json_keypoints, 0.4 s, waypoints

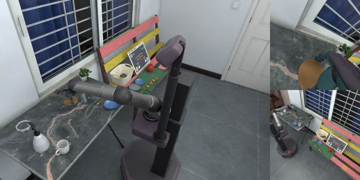R 616 224 856, 0 0 -100, 87 -50 0, 89, tips 15 -5 124, 24 99 126, 7 99 125, -10 43 56, -22 42 51. Base. Camera -214 925 1771, 33 -71 -62, -88 -47 7
{"arm": {"points": [616.7, 224.2, 975.5, 568.9, 251.6, 855.6, 663.8, 197.1, 855.4], "thumb": [15.0, -5.1, 124.5], "index": [23.7, 99.3, 126.1], "middle": [7.0, 99.3, 125.3], "ring": [-9.9, 43.0, 55.8], "little": [-21.9, 41.8, 50.6]}, "base": [0.0, 0.0, 0.000]}

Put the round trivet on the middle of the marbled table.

{"arm": {"points": [616.1, 223.4, 976.2, 574.8, 247.2, 856.4, 657.1, 200.0, 856.1], "thumb": [15.1, 11.1, 126.5], "index": [22.8, 90.4, 127.8], "middle": [6.4, 92.0, 125.5], "ring": [-10.0, 43.2, 55.7], "little": [-21.5, 41.8, 50.5]}, "base": [1.2, 16.6, 0.000]}
